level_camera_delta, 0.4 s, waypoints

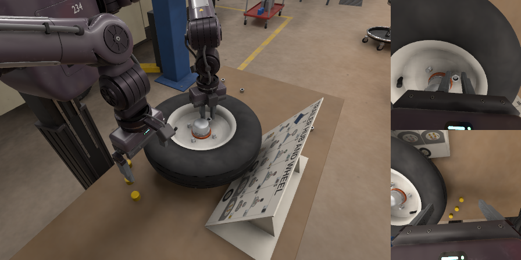R -131 416 322, -1 100 1, -55 1 -84, 110. L 25 506 569, 1 100 0, 93 -1 36, 25. Base. Camera 664, -3 71 71, 100 4 0

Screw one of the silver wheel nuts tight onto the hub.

R500500499500499499500 L499500500500489500484 B500500500
